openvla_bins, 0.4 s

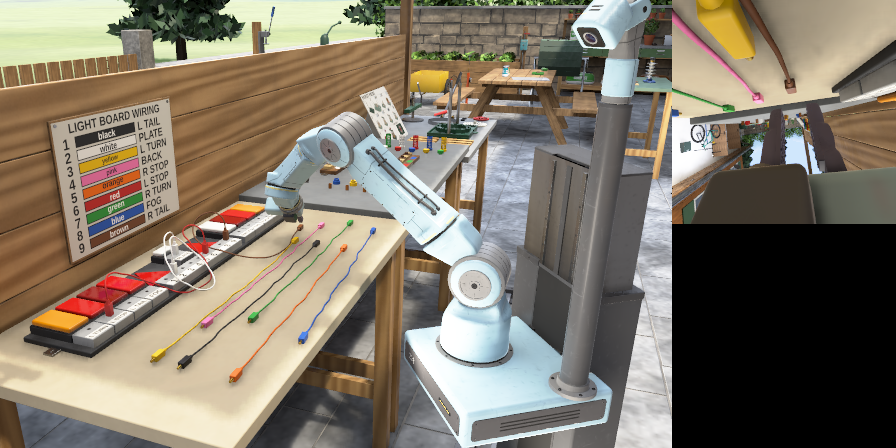R -109 -16 1748, 17 44 88, -97 -6 22, 22. Base. Camera 1460, 0 -94 -33

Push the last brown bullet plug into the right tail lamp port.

132 140 152 130 130 129 77 128 128 128
